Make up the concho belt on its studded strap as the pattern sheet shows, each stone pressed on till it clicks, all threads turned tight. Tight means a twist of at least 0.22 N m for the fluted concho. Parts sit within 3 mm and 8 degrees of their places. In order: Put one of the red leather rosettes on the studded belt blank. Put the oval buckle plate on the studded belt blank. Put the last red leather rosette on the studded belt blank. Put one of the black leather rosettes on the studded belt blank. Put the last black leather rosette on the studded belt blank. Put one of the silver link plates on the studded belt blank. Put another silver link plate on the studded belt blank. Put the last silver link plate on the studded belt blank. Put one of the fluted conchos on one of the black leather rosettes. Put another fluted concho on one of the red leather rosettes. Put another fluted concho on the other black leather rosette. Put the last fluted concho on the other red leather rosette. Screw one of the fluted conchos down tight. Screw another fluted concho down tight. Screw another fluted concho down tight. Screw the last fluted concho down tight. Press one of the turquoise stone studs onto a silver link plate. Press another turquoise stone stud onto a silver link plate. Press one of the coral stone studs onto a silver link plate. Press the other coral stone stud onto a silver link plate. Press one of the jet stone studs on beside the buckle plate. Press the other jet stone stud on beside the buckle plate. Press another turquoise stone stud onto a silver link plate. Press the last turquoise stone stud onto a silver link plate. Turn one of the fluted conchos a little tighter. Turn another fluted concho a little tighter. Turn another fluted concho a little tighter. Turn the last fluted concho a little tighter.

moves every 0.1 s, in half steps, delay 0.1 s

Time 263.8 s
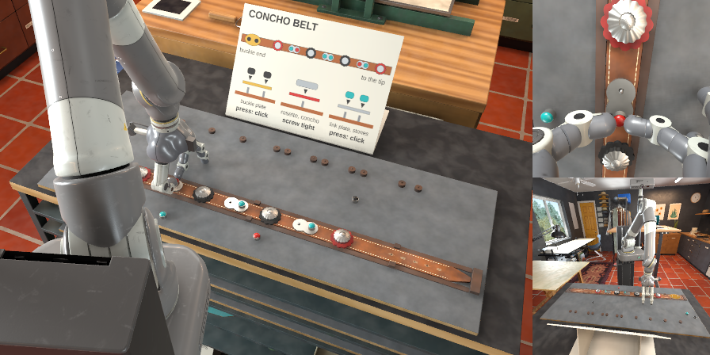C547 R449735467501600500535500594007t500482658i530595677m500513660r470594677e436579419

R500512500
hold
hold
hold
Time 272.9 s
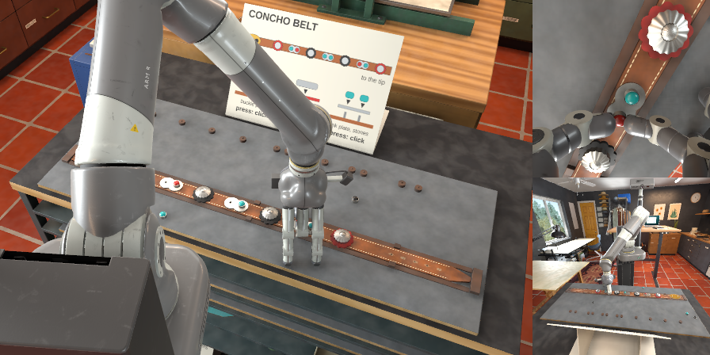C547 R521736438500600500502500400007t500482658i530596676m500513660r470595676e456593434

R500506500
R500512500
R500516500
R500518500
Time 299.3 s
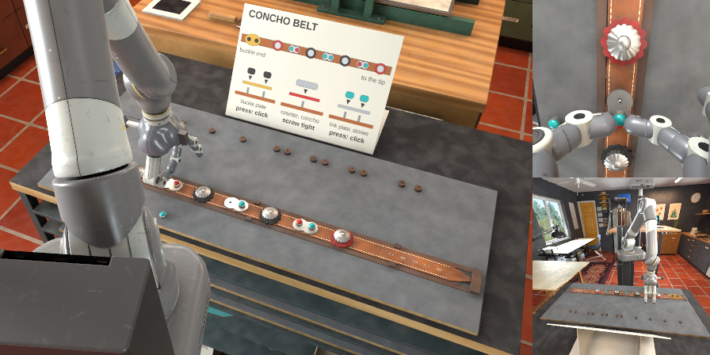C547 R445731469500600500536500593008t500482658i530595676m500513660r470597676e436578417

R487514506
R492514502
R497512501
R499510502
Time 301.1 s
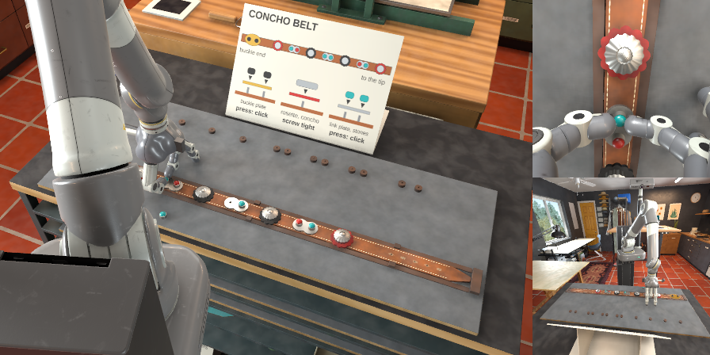C547 R443737470501600502536498593008t500482657i530595676m500514659r470598675e434582421

R500510500t500505498m500492497r500499500
R500504500t500502499m500497499
R500502500t500499500i500501500m500501500r500501500
R500500500t500498500i500501500m500502500r500500501
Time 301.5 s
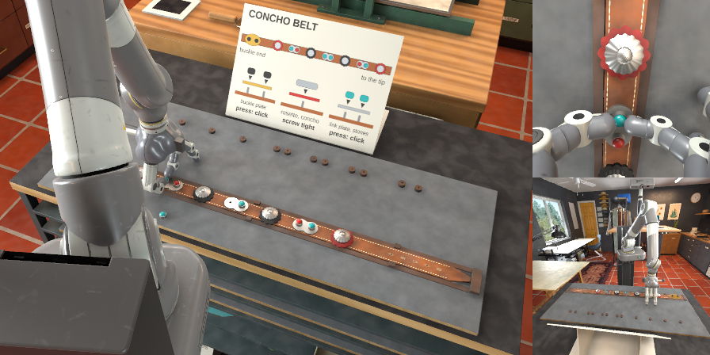C547 R443737470501600502536498593008t500482657i530595676m500513659r470597675e434581421

R500494500t500496500i500499500m500504500r500500501
R500488500t500495500i500499500m500505500r500499500
R500478500t500495500i500514492m500507500r500510494
R500470500499498502500i500520489r500517489
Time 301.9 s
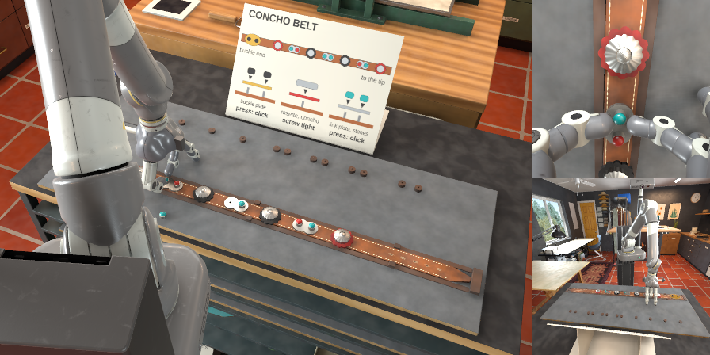C547 R443735470500600501536499593015t500479657i530595676m500517659r470598676e434581420

R500464493499486502500i500522486r500520487
R501462484500468500500i500514489m500502501r500514490
R501462474500446500500i500510492r500510492
R499466466498428499500i500506495r500506495
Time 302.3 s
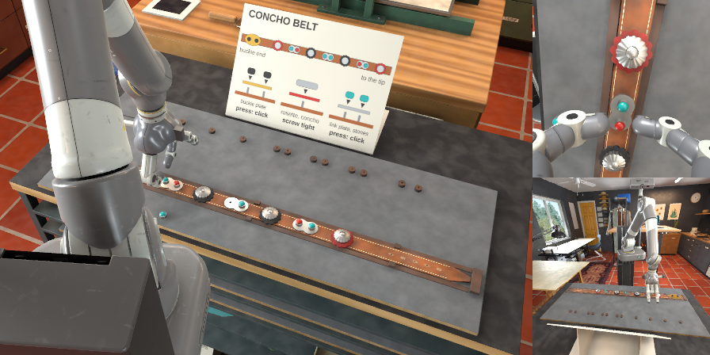C547 R443728468500600501525499597023t500476657i530618663m500522660r470619662e436575415

R501480455498420499500
R501494448498416499500
R502500443498414499500i500502498
R500502445500414500500r500501499
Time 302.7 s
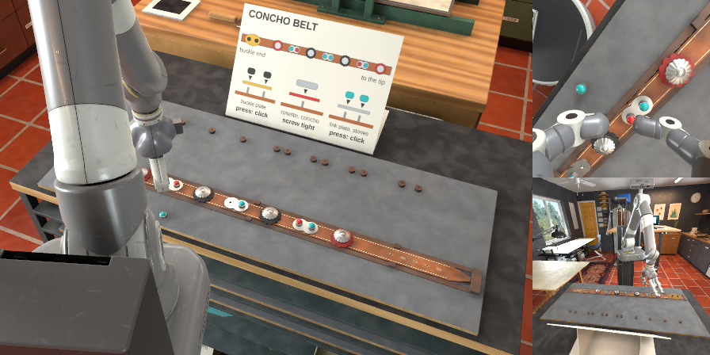C547 R443723459500600501466500594024t500475657i530622660m500523660r470624658e443569407

R500514452499418502500i500504496
R502530461497424501500
R502538472498440499500
R499534480500460500500i500504496
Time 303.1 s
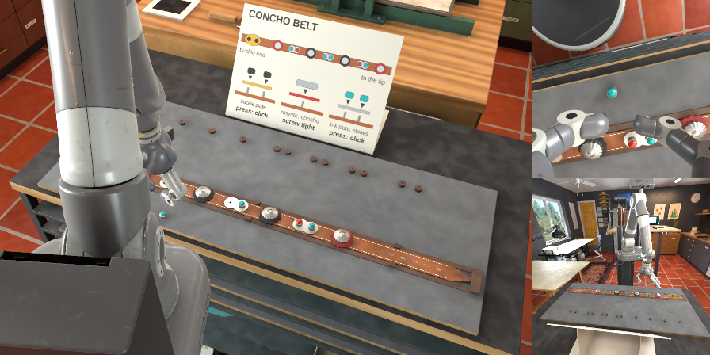C547 R443726448500600500416500555024t500475657i530622659m500523660r470625657e449568405

R498520489500482500500
R499506497500496500500
R500500500500500500500
hold
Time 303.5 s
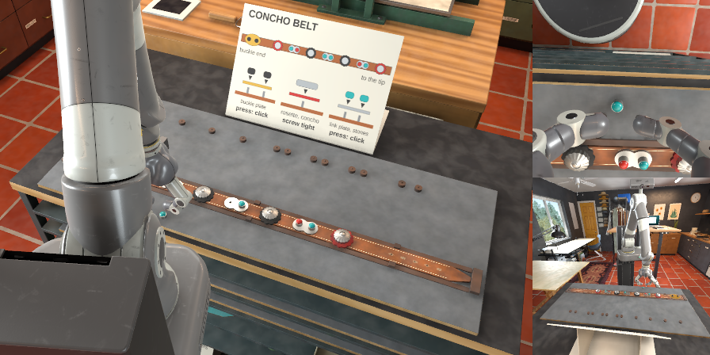C547 R443731446500600500408500538024t500475657i530622660m500523660r470625657e449570409

R500502500
R503514499
R504526498
R502530497
R502526497
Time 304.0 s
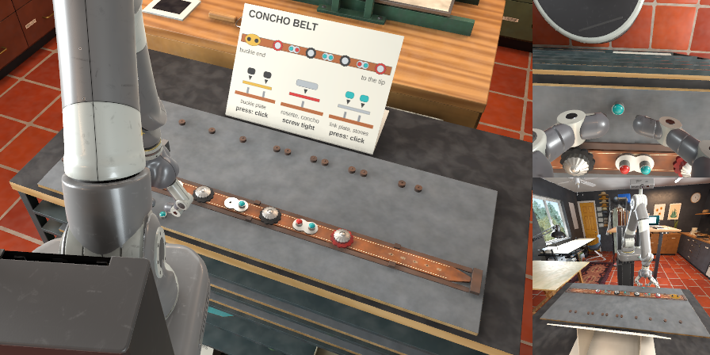C547 R443734445500600500408500538024t500475657i530622660m500523660r470625657e449572412

R501520498
R500514500
hold
hold
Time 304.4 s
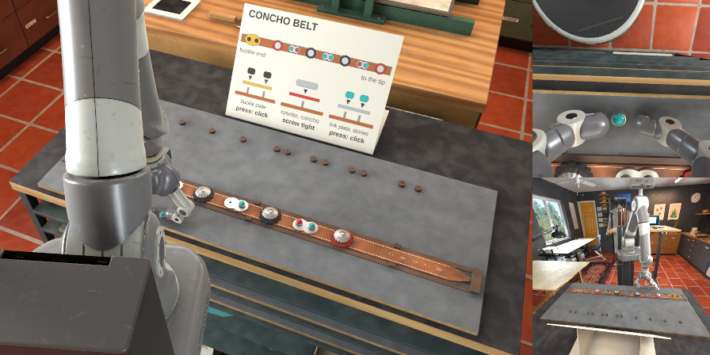C547 R443739445500600500408500538024t500475657i530622660m500523660r470625657e449575416

hold
Rt500505501i500503497m500495500
hold
Rm500495500
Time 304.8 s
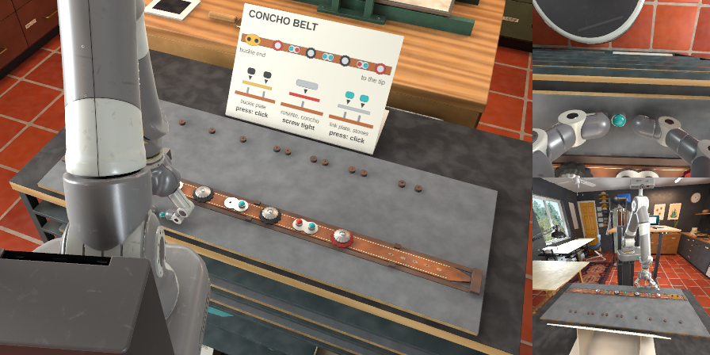C547 R443739445500600500408500538020t500477658i530621660m500521660r470625657e449575416

Rt500504500m500495500
Rm500495500
Rt500504500m500495500
Rt500504500m500495500
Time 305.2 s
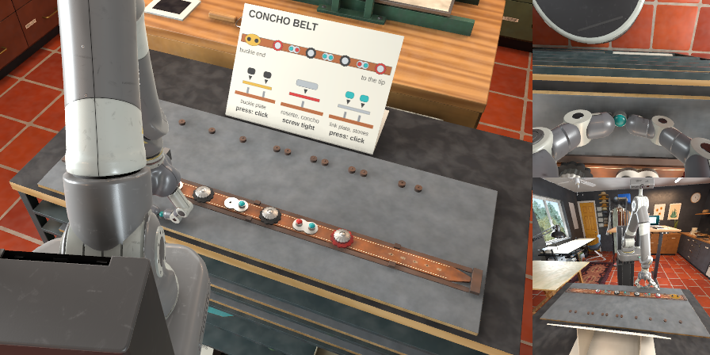C547 R443739445500600500408500538010t500481658i530621660m500515660r470625657e449575416

Rt500500499m500499499
Rt500501498i500502498m500495497r500498502
Rt500502497i500499500r500495504
Rt500503498i500498501m500495498r500494505
R500496500t500504498i500498501m500494497r500494505
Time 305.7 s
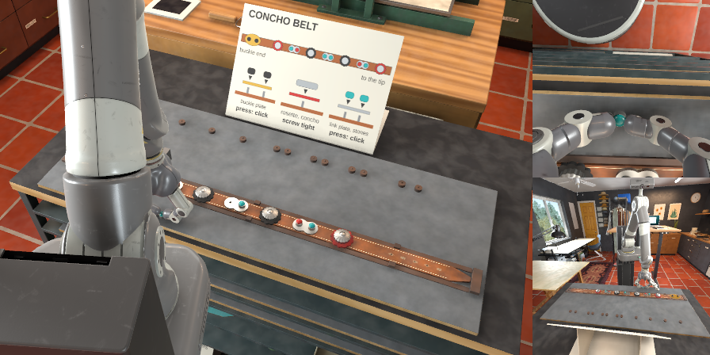C547 R443739445500600500408500538008t500481658i530619662m500513660r470623659e449575416

R500488500i500499500m500493497r500492506
R501482498t500505498i500501500r500492506
R501478498t500506497i500501499m500492496r500492506
R500474500i500500499m500491495r500492505
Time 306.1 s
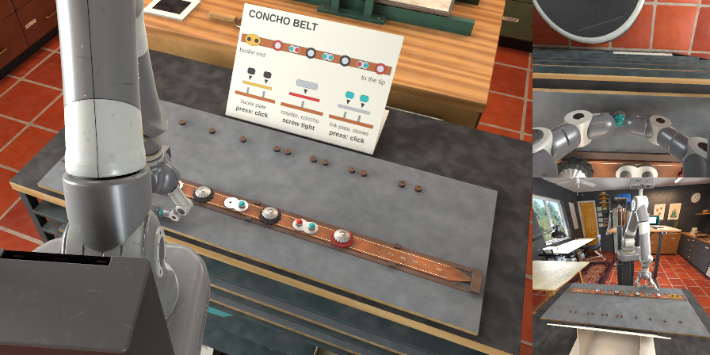C547 R443736445500600500408500538008t500481658i530611668m500513660r470614666e449574414

R508468503500508500500t500507497i500496503m500490495r500493504
R524460507500522500500i500492505r500495503
R547462509500540500500i500492505r500493504
R569472515499560502500i500496502
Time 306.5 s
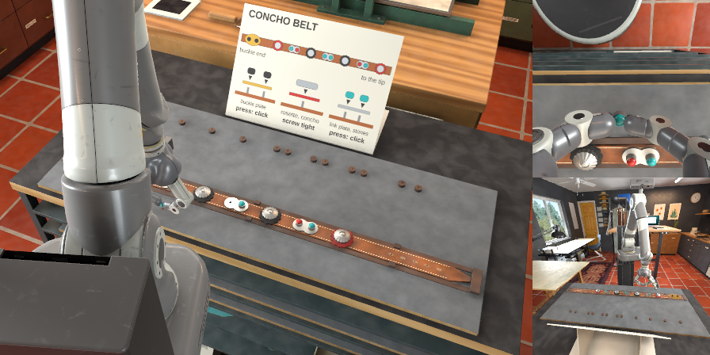C547 R446729446500600500411500545008t500482658i530609669m500513660r470605671e451569407

R591484522499574502500i500496502e522498496
R612494526500582500500i500496502r500497501e525508509
R615502526498582499500i500495502r500497501
R601510521498578499500i500496502r500497501
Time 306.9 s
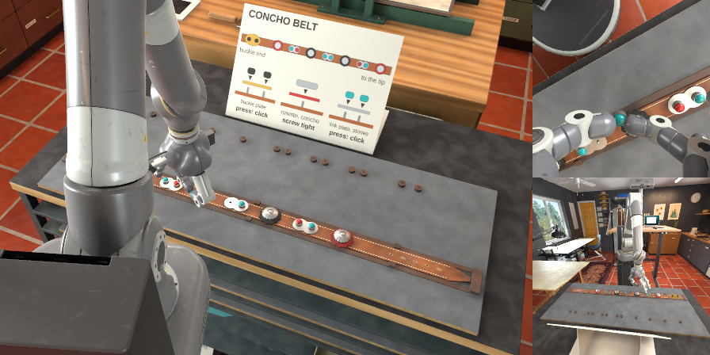C547 R465725450500600500446499584008t500482659i530602673m500513660r470599675e457568405

R577520518501566498500i500496502r500497501
R553528511501548498500i500495502
R533526505501528498500
R515512503501510498500
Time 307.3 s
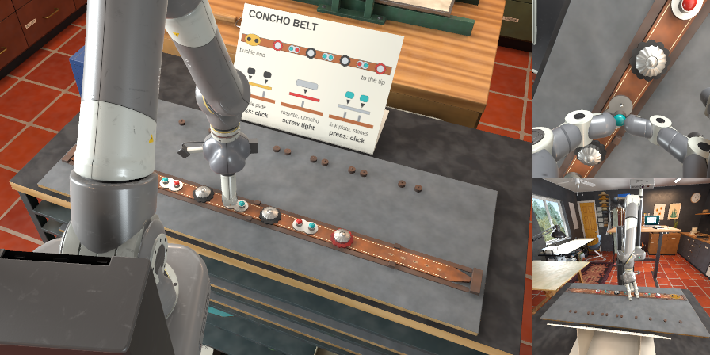C547 R483729454500600500494500600008t500482659i530597676m500513660r470595676e462573412

hold
hold
hold
R492506502500500500500
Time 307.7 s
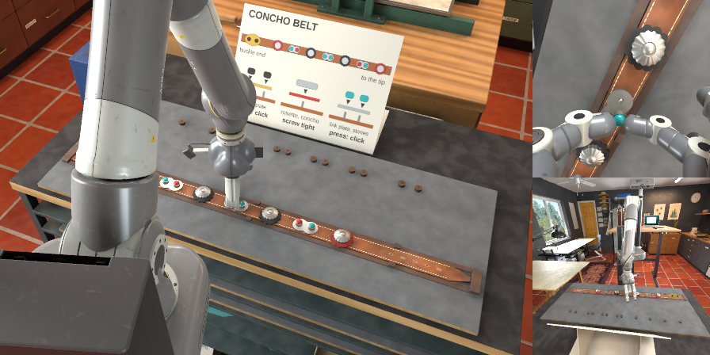C547 R485731454500600500499500600008t500482659i530594676m500513660r470595676e463574413

R484512502
R484514499
R489512498
R496512499
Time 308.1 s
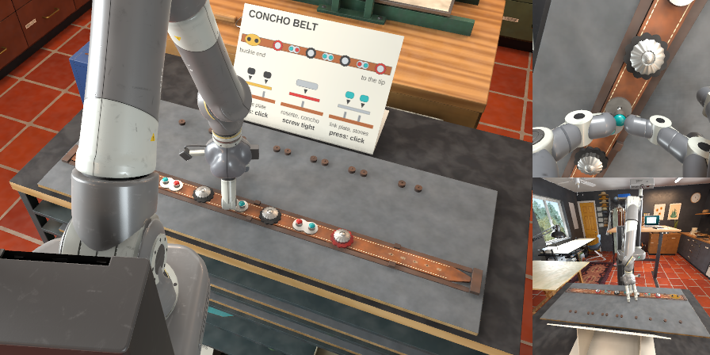C547 R482733454500600500499500600008t500482659i530594676m500513660r470595676e462575415

R500512500
R502512501
R500510500
R500506500
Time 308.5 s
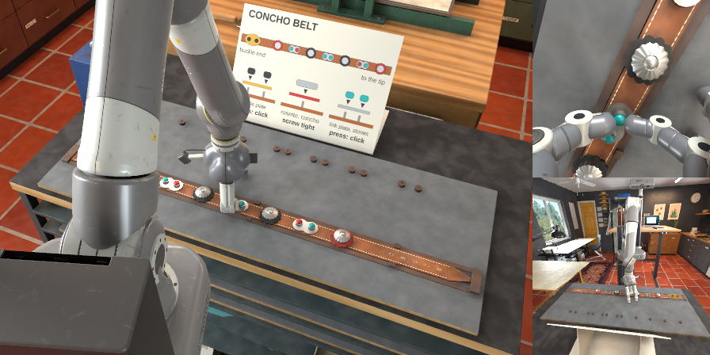C547 R482735454500600500499500600008t500482659i530594676m500513660r470595676e463577417

hold
hold
R498508499
R498512499
R500516500
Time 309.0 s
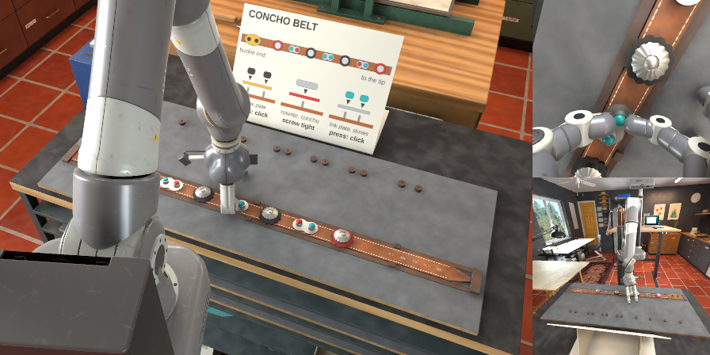C547 R482736454500600501499499600008t500482658i530594676m500513660r470595676e463577417

R500518500
R500518500
R500520500
hold
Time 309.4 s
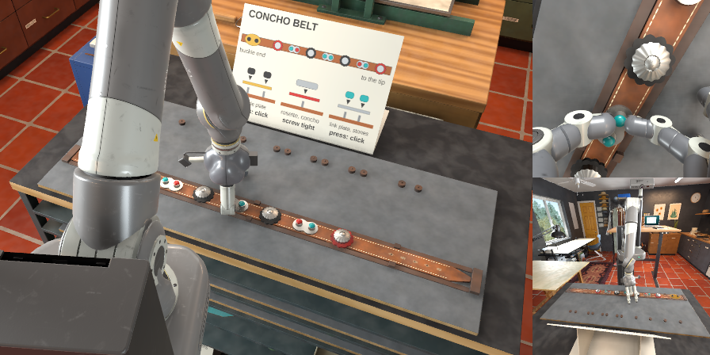C547 R482737454500600502499498600008t500482658i530595676m500513660r470595676e464577418

hold
R500510500500500500500t500505498m500492497
R498504499503500499500t500502499m500497499
R498502499t500499500m500501500
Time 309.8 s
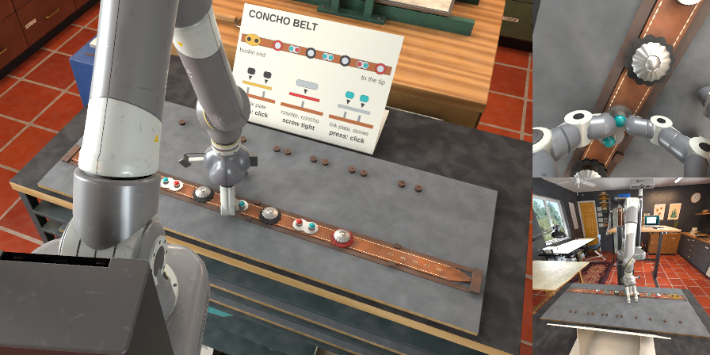C547 R482737454500600503499497600008t500482657i530595676m500514659r470595676e465577417

R500500500t500498500m500502500
R500494500499500502500t500496500m500504500
R500486500t500495500m500505500
R500478500t500488500i500514492m500513500r500514493
